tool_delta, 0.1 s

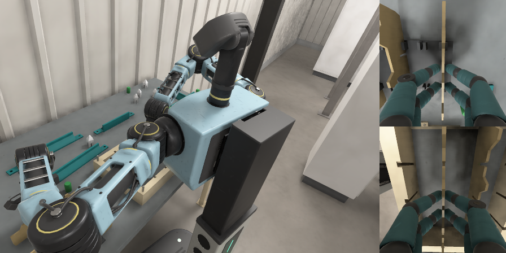R -33 684 729, 1 100 -1, -85 2 52, 0, tips 19 -6 131, 19 9 131, -19 8 131, -19 -7 130. L -314 708 458, 0 100 0, -85 0 53, 7, tips 19 12 131, 19 -11 131, -19 -11 132, -19 11 132. Base. Camera 760, 10 57 81, 99 -17 0

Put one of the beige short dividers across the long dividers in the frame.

R500500517500500500500t500512494i500479489m500481490r500516492 L500500500500500500493t500495500i500506500m500506500r500494500 B500500500
